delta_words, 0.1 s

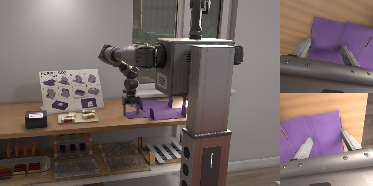R 376 631 2135, -6 100 5, 94 4 33, 81. L -44 632 1988, 1 100 8, 94 -3 33, 81. Base. Camera 647, 1 24 97, 100 -3 0

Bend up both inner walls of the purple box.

R left 7 up 19 near 2 tipleft 1 close 1 L right 8 up 18 away 2 tipaway 1 tipright 2 close 1 B500500500
